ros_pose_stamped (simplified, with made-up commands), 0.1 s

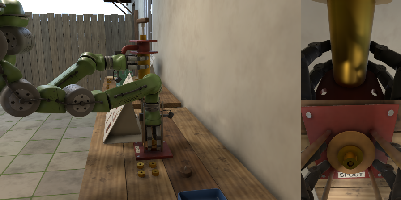R 603 -23 38, 0 0 -100, -14 -99 0, 75, tips 19 -45 146, 18 46 147, -18 45 147, -18 -45 147. L 613 153 366, 99 12 0, -12 99 0, 50, tips 19 32 146, 18 -34 146, -18 -34 146, -18 32 145. Base. Camera 323 -951 482, 27 93 -25, 96 -28 0
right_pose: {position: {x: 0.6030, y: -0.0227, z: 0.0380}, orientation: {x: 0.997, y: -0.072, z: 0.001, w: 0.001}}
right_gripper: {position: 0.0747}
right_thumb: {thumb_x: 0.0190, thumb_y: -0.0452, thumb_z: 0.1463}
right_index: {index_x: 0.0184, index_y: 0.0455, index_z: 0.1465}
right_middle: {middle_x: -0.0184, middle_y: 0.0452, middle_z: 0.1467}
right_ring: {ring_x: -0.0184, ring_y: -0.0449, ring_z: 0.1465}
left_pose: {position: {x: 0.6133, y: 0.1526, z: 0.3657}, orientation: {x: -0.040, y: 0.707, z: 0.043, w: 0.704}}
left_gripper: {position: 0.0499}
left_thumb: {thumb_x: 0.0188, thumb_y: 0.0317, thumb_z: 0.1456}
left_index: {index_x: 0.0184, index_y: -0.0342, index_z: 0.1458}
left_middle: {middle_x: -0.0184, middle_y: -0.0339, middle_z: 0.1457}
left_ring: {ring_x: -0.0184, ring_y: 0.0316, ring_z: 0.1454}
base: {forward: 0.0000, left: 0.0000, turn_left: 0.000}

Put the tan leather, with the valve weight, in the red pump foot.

right_pose: {position: {x: 0.6020, y: -0.0235, z: 0.0400}, orientation: {x: 0.997, y: -0.072, z: 0.002, w: 0.001}}
right_gripper: {position: 0.0762}
right_thumb: {thumb_x: 0.0190, thumb_y: -0.0463, thumb_z: 0.1463}
right_index: {index_x: 0.0184, index_y: 0.0460, index_z: 0.1465}
right_middle: {middle_x: -0.0184, middle_y: 0.0460, middle_z: 0.1466}
right_ring: {ring_x: -0.0184, ring_y: -0.0461, ring_z: 0.1465}
left_pose: {position: {x: 0.6119, y: 0.1521, z: 0.3701}, orientation: {x: -0.041, y: 0.708, z: 0.043, w: 0.704}}
left_gripper: {position: 0.0349}
left_thumb: {thumb_x: 0.0184, thumb_y: -0.0067, thumb_z: 0.1284}
left_index: {index_x: 0.0184, index_y: 0.0201, index_z: 0.1176}
left_middle: {middle_x: -0.0184, middle_y: 0.0201, middle_z: 0.1176}
left_ring: {ring_x: -0.0184, ring_y: -0.0206, ring_z: 0.1168}
base: {forward: -0.0001, left: 0.0001, turn_left: 0.000}
